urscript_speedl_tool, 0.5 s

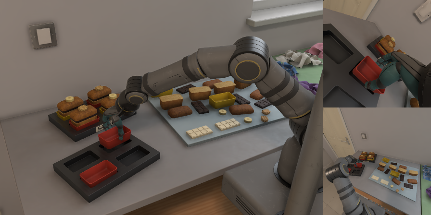R -148 624 899, 0 100 0, -71 0 70, 52, tips 13 6 104, 18 70 105, 4 71 105. Base. Camera 693, 0 51 86, 100 -1 0

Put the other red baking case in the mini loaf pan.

speedl(in_tool([-0.001, 0.001, 0.037, 0.00, 0.00, -0.02]), a=5)
rq_move(136)
set_thumb([0.000, 0.000, 0.000])
set_index([0.000, 0.000, 0.000])
set_middle([0.000, 0.000, 0.000])
set_base([0.000, 0.000, 0.000])
